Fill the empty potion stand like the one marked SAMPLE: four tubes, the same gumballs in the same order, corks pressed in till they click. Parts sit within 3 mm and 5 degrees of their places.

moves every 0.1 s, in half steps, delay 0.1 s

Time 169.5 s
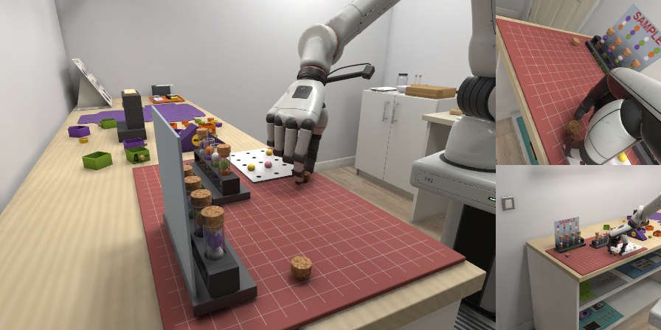C520 R527559404499600498451497413021t521536676i522595678m509562605r486557594l470555585e627440443

Rt500504500i500494500
Rt500504500i500494500
Rt500504500i500494500
Rt500504500i501494500
Rt500504500i501494500
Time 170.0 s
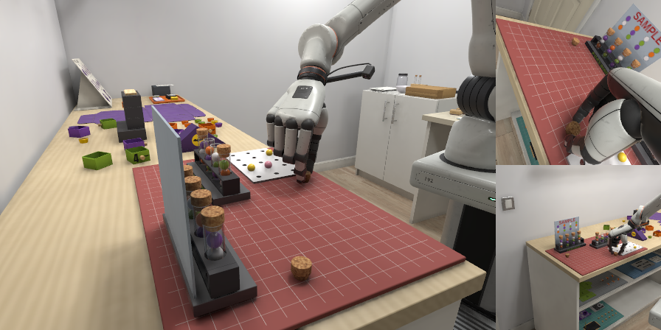C520 R527559404499600498451497413012t521541676i522587679m509562606r486557594l470555585e627440443

Rt500503499i500495498m500500499
R502500501t501508498i501491497m500500496r500500497l500501497
Rt501514496i502486495m500499495r500500496l501500496
Rt501515496m500500495r500500496l501501496
R500492500t502516496i503486496m500500495r500500496l501501496
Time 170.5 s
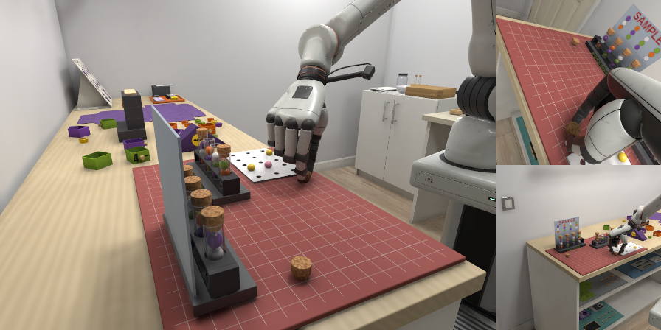C520 R527559404499600498451497413009t521542676i522584678m509562602r486557590l470556581e627440443

R500478500m500500496r500500496l501501496
R492458499m500500496r500501496
R475436498i501485495m500500496r500501496l500501497
R449430494m500500496r499501496l500501497
R423440490m500500496r499501496l500501497
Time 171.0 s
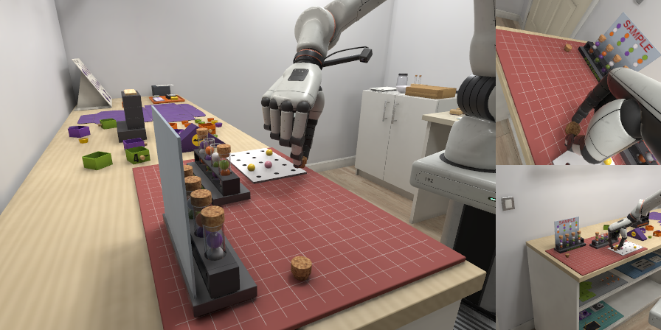C520 R522548404498600498451497413009t521543676i522584678m509562595r486558584l470557576e629440443

R407450488m500500496l500501497
R401452489
R403454487m500501497r500502498l500501499
R403454487
R415460489
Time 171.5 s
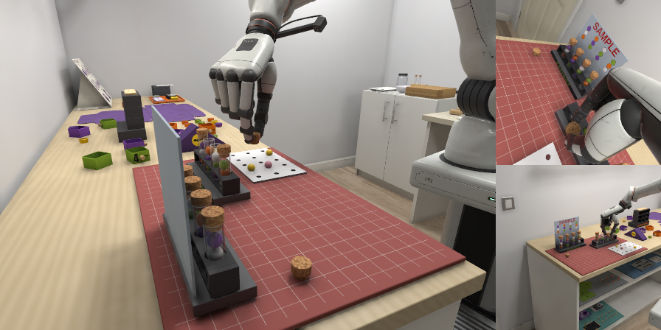C520 R497535400500600498451498413010t521543676i522584678m509563589r486560580l469559573e612446442

R425468490
R444486492
R464510494
R482522496
R494520498
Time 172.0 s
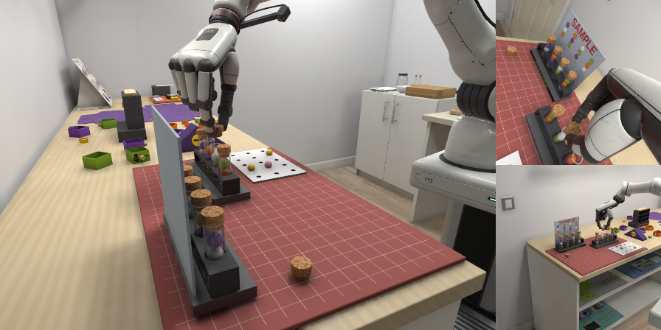C520 R480532398500600498451498413010t521543676i522584678m509564589r486560580l469559572e596457440

R500512500
hold
hold
hold
hold
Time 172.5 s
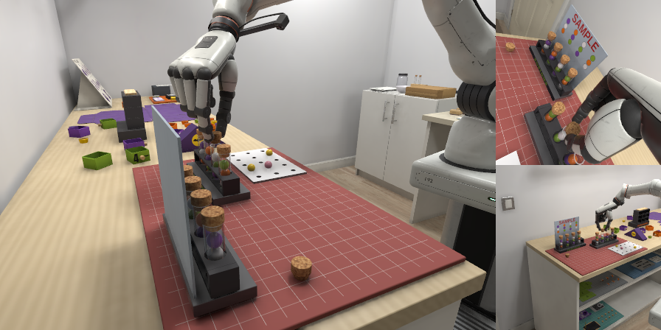C520 R480535398499600498451497413010t521543676i522584678m509564589r486560580l469559572e595457440

hold
R502500501
R502504501
R502506501
R502506501
R502506501
R502506501
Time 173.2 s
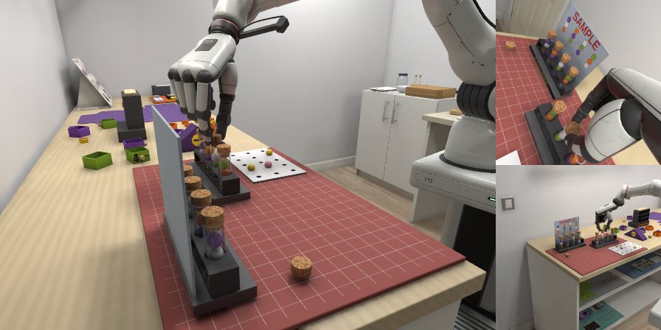C520 R479536398499600498451497413010t521543676i522584678m509564589r486560580l469559572e595458440

R502506501
R504506501
hold
hold
Rt503515496i502486495r499501499
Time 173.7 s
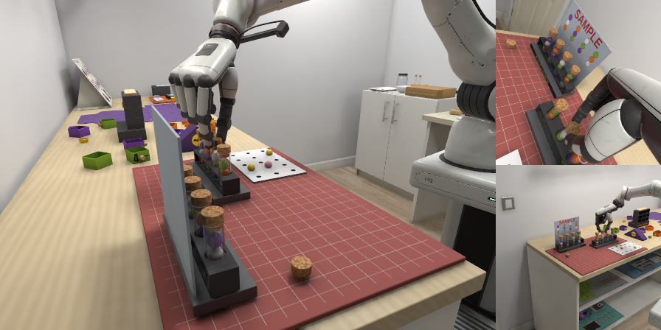C520 R480538398499600498451497413010t521543676i522584678m509564589r486560580l469559572e595458440

hold
hold
hold
R503500499
hold
hold
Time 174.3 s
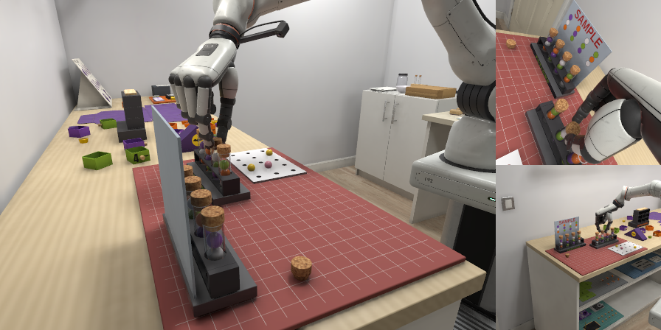C520 R480538398499600498451497413010t522543676i522584678m509564589r485561579l469559572e595458440

hold
R502504501t504523493i504478492m500500501r500500501
R502510501t504529490i505473489
R502516501t504530490i505472489r500501500
R502520501m500501500
R504522499i505471489
R504524501
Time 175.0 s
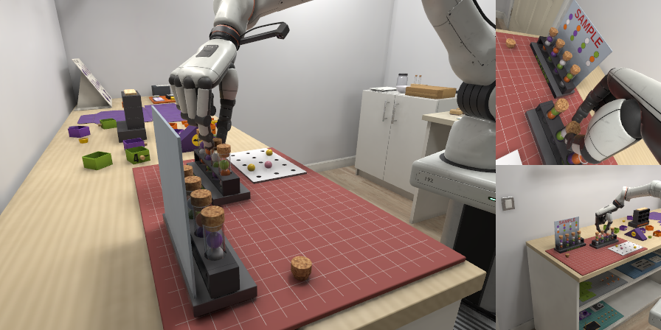C520 R480539398498600498451497413009t522544676i523584678m509564590r486561580l469559573e595458440

Rt502528491i504470488r500500499
R503522499
R503516499
R502510501
R502504501
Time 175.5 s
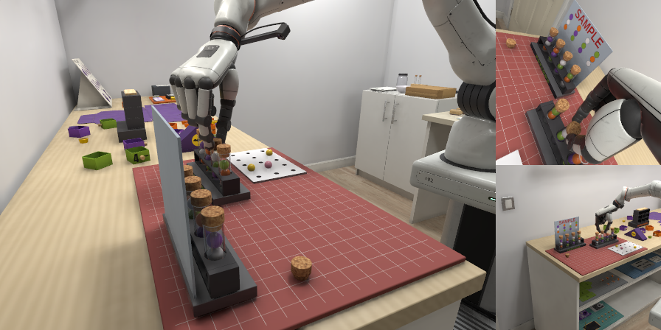C520 R480539398498600498451497413009t520544676i522584678m509564589r486561579l469559572e595458440

R502500501
R502500501
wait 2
R502500501t502515496i502485495
R502498501t500501500i500499500
Rt500499500i500501500
Rt500499500i500501500
Rt500498500i500502500
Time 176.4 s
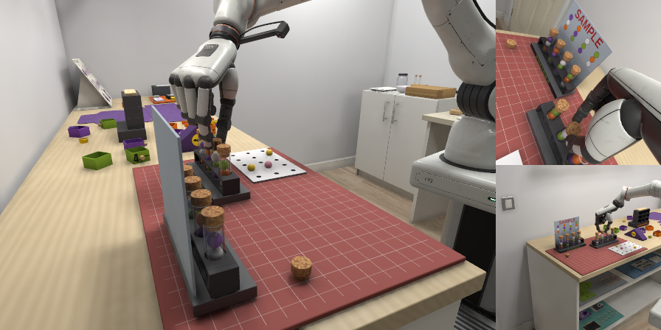C520 R480538398499600498451497413013t519541676i522586678m509564590r486561579l469559572e595458440

R502498501t500498500
R502488501t501492500i499511499m500497504r500498505l501498503
R502474501t501487500i499516499m500499505l501496505
R506456494t501489500i499515500m500499510r500496506l501498507
R512448483t501495500m499500507r500498507l500499505
R522460459m499500508r500499506
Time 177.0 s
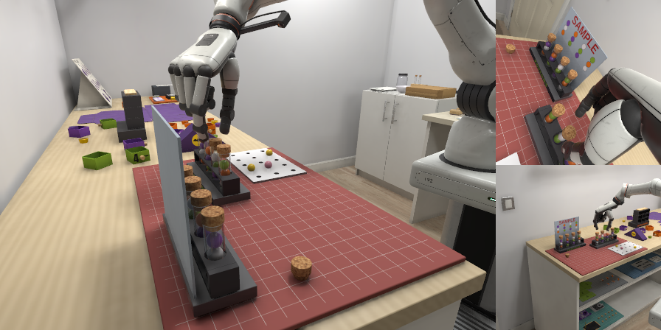C520 R480532397498600498451497413033t520528676i521603678m509562598r486557586l469556579e596457440

R533482437m500500503r500501505l500500502
R541506421m500500503r500500503l501500502
R543516413m500500503r500500503l501500502
R546522410l501500502
R549520409m500500502l500500502
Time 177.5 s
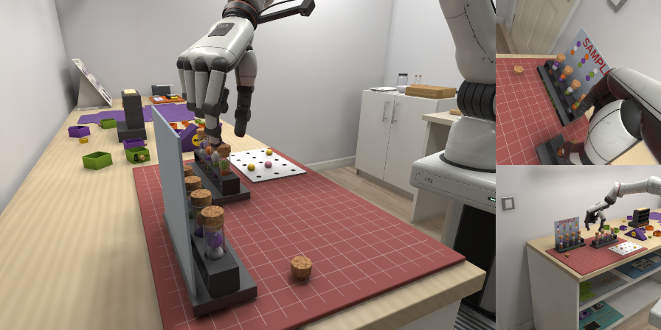C520 R489531377499600498451498413034t521528676i521605678m509562604r486557593l470556583e602453434

R546520410
R547520408
R547520408l501500501
R546520412
R546522410
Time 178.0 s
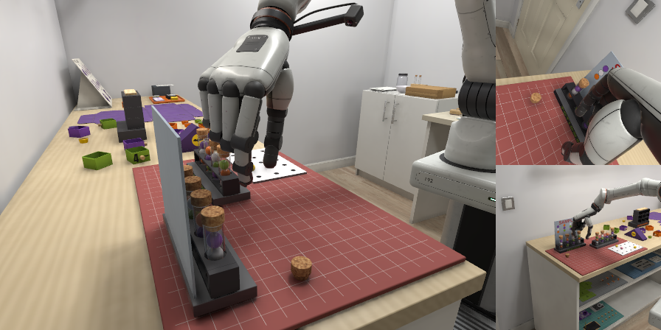C520 R502537352499600499451498413034t521528676i521605678m509562605r486557594l470556585e607451426

R545524414
R541528421
R531534437
R523542457
R513544479
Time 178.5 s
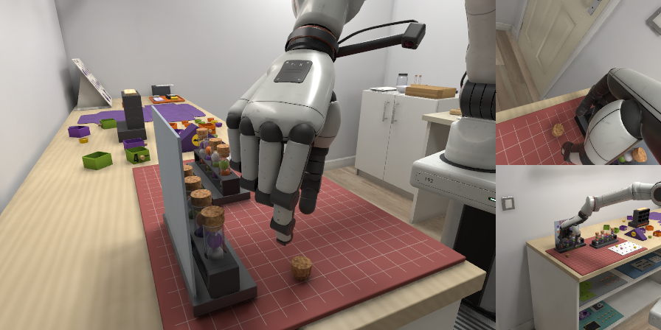C520 R512546330499600499451498413034t521528676i521605678m509562605r486557594l470556585e609453418

R504532495
R502520501
hold
R501500503
hold
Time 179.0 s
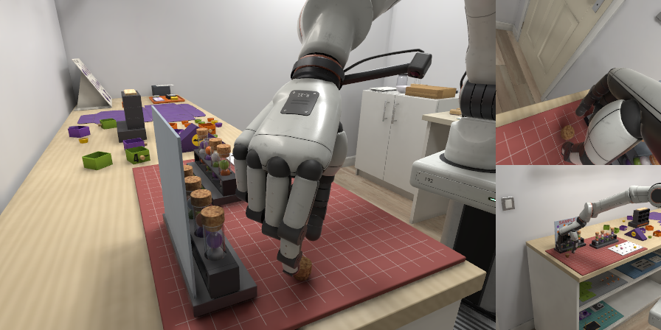C520 R513553328499600498451498413034t521528676i521605678m509562605r486557594l470556585e608454416

hold
hold
hold
R499498504
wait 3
R501506503t500505500i500494500
R501514503
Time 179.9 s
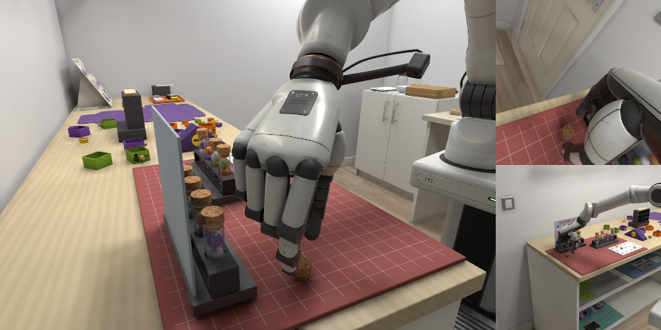C520 R513553329498600498451497413033t521529676i521605678m509562605r486557594l470556585e607454416

R501522503i500494500
R499524502t500503500i500494500
R499520502t500503500i500494499
R501512503t500504500i500494499
R501504503500500500500t500504500i500495500
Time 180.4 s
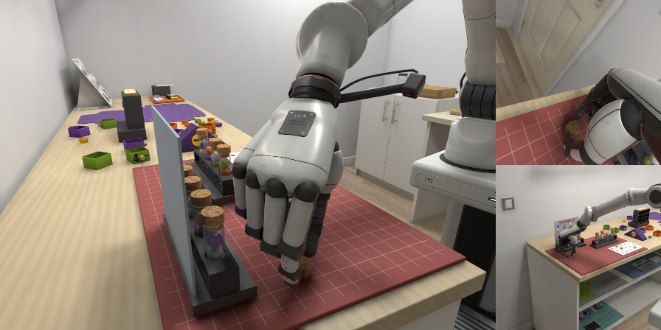C520 R513559329499600498451498413022t521535676i522595678m509562605r486557594l470556585e606456415

Rt500504500
Rt500504500i500496500
Rt500504500i500495500
Rt500504500i500495500
Rt500504500i500495500
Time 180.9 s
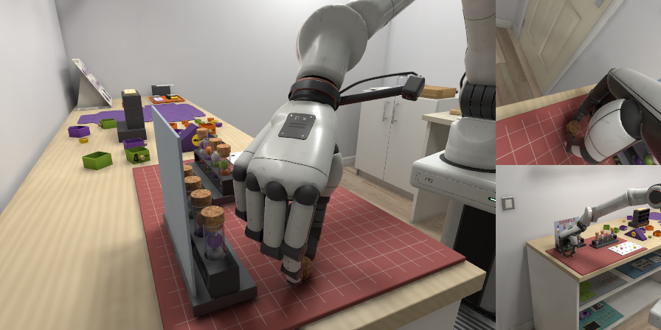C520 R513559329499600498451498413013t521541677i522588678m509562605r486557594l470556585e606456415

Rt500504500i501494500
Rt500504499i501495498m500500499r500500499l500500499
Rt501509497i502490496m500500496r500500496l500500496
Rt501515496i502486495m500499495l501500496
R501496503m500500495r500500496l501501496
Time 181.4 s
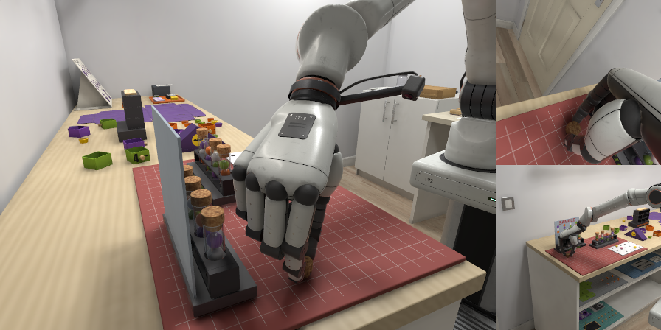C520 R513559329499600498451498413009t521543676i523585678m509562603r486557591l470556582e606456415

R501486503t501515496m500500495r500500496l501501496
R499470502m500500496r500500496
R497444510t502514496m500500496r500501496l500501497
R493426523m500500496r500501496l500501497
R481422546
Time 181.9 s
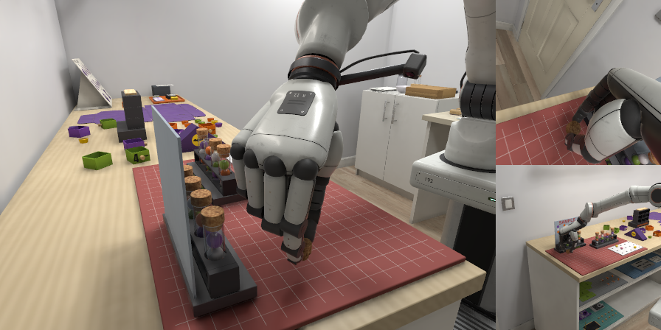C520 R512551330498600498451498413009t521544676i522585678m509562596r486557585l470558577e607454416

R470430566m500500496r499501496l500501497
R462450582
R457468591m500501496r499502498l500501498
R456478595
R456480595m500501498r500502499
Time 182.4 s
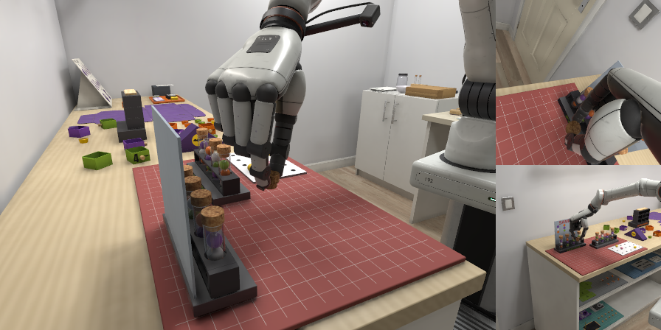C520 R503536350498600498451497413009t521544676i522585678m509563590r486559581l469559573e609451425

R456480597
R456482595
R456482595
R454480596
R456478597
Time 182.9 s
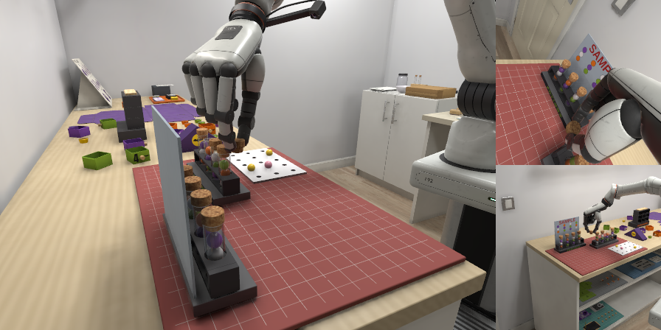C520 R490531377498600498451497413009t522544676i522585678m509564589r486560580l469559573e604452433

R457480593
R457480591
R457482591
R464496579
R471512564
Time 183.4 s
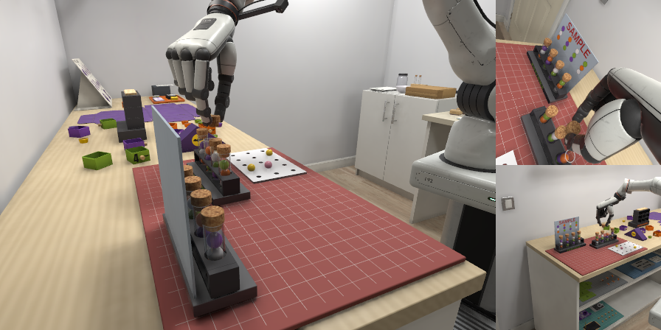C520 R478526402499600498451497413009t522544676i522585678m509564589r486560580l469559573e595457441

R483528539
R494536519
R501530504
R501518503
R502506501
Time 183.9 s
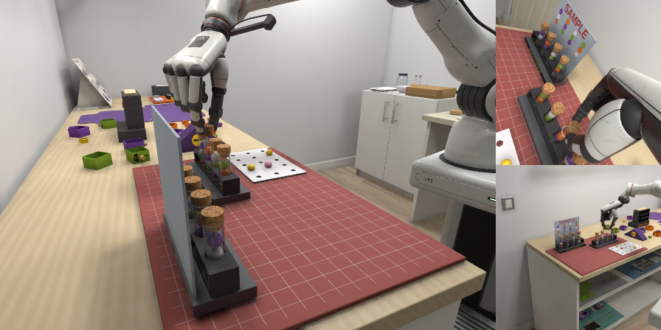C520 R474534410499600498451498413009t522544676i522585678m509564589r486560580l469559573e590461444

hold
hold
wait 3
R505498497
hold
R503496499
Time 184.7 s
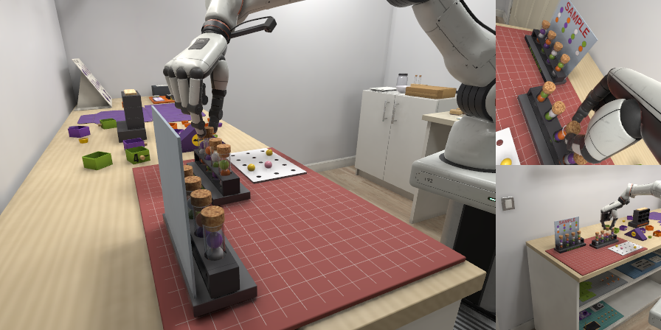C520 R475535410499600498451498413009t522544676i522585678m509564589r486560580l469559573e591461444

hold
hold
hold
R502500501
R501502503
R503504503
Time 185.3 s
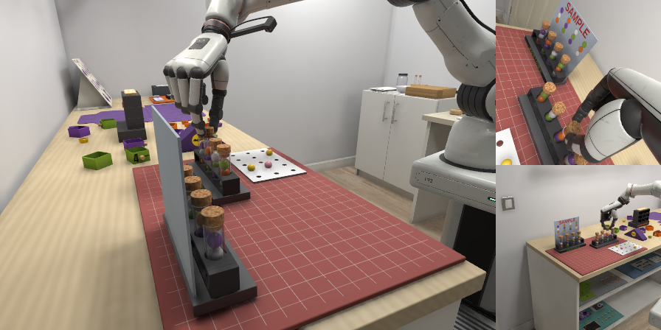C520 R475535410499600498451498413009t522544676i522585678m509564589r486560580l469559573e591461444

R504506501
R502506501
R502506501
R503506499
R503506499
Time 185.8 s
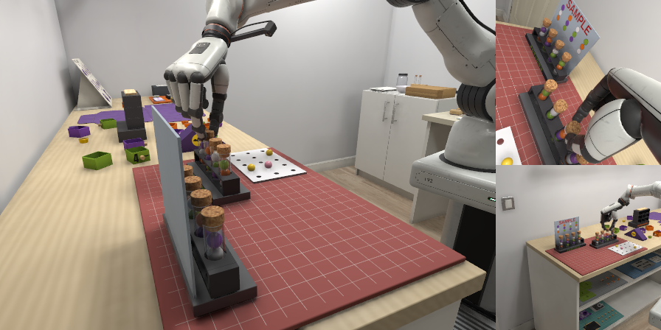C520 R475537410499600498451498413009t522544676i522585678m509564589r486560580l469559573e590461444

hold
hold
hold
hold
R502504501t503521493i503479492m500500501
R502510501t504527491i505473490
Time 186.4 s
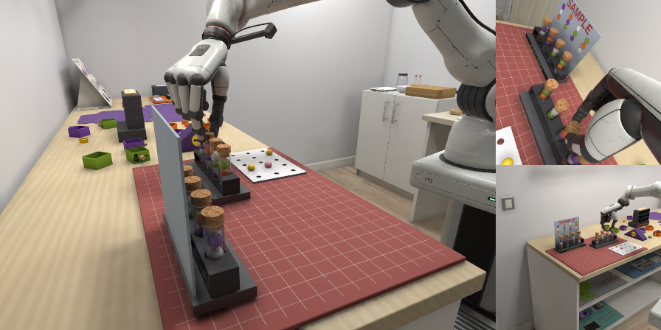C520 R475538410499600498451498413009t522544676i522585678m509564589r486560580l469559573e590461444

R502514501t504528491i505472489r500501499
R504518501m500500499
R504520501
R502522501
hold
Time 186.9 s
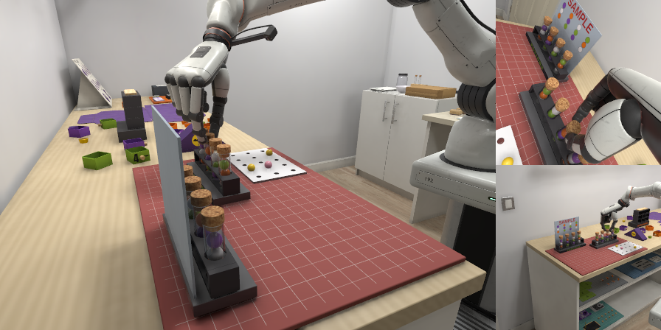C520 R475539410498600498451497413008t522545676i523585678m510564589r486561580l469559572e590461444

Rt503528491i505472489
R502514501
R503508499
R503502499
R503498499
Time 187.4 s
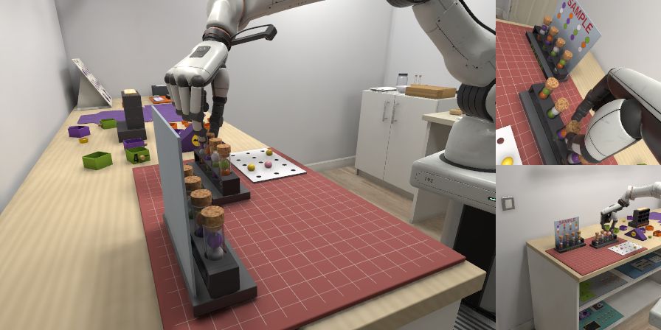C520 R475539410499600498451498413008t522545676i524585678m510564589r486561580l469559572e590461444

hold
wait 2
R504498501t502514496i501485495
R504496501t501500500i500499500
R502496501t500499500i500501500
Rt500499500i500501500
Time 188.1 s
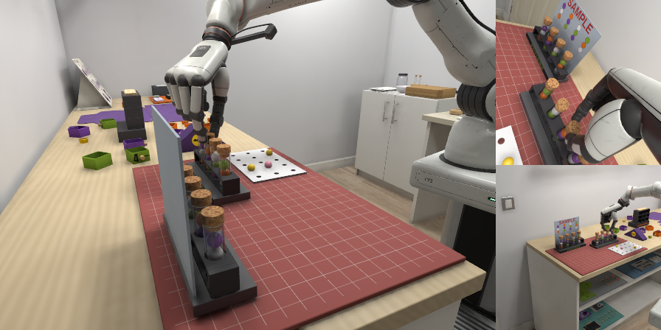C520 R475538410499600498451498413010t521543676i524586678m510564589r486561580l469559572e590461444

Rt500499500i500502500
R502496501t500498500i500502500
R502486501t500491500i499510499m500499506r500499502l501498503
R504474499t500486500i498515499m500499508r500497509l501496505
R510448501t500483500i498518500m499501510r500499507l500499506
R518426504t500486500i498515500m499500509r500499504l500499504
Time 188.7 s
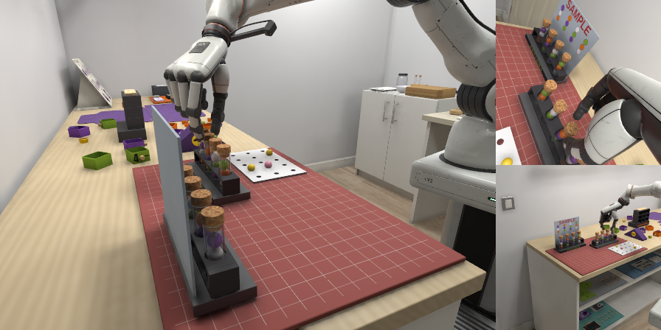C520 R475535410499600498451498413029t521531676i523600678m509562596r486558585l470556577e592460444

R535416507t500492500m500499507r500500503
R555422512m500499505l500500502
R566432515r500500503l501500502
R568448516r500500503l501500502
R559462513l501500502
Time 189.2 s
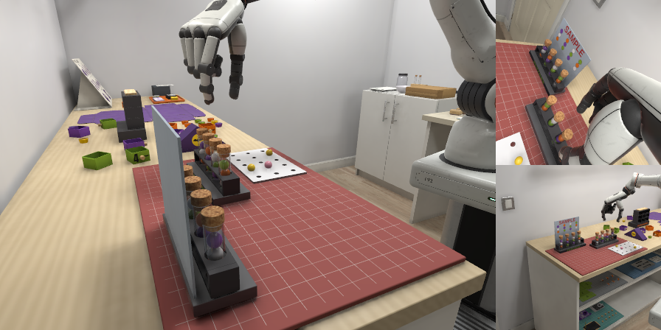C520 R485516412498600498451497413045t521520676i521612678m509562605r486558590l469556581e603452445

R547470509r500499502l500500503
R532482506r500499502
R520490504
R511494504
hold
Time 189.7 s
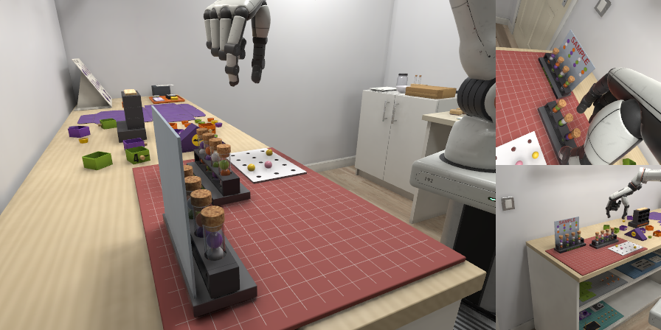C520 R496509415498600498451497413046t521520676i521612678m509562605r486557593l469556584e613446446

hold
hold
hold
hold
hold
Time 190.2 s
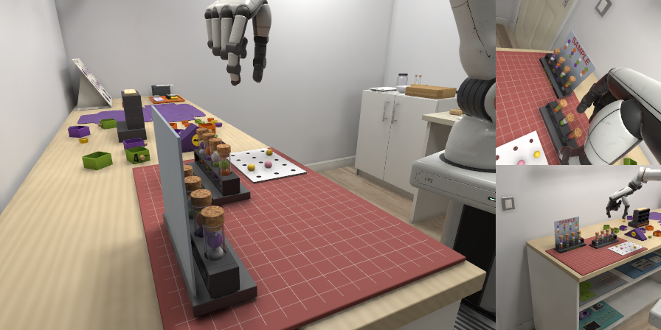C520 R497509415499600498451498413046t521520676i521612678m509562605r486557594l469556584e613446446

hold
hold
hold
hold
hold
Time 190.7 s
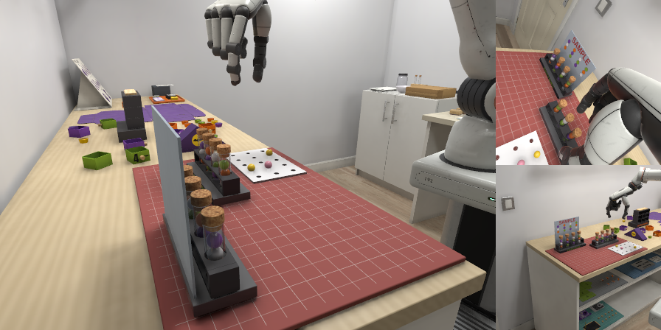C520 R497509415499600498451498413046t521520676i521612678m509562605r486557594l469556584e613446446

done
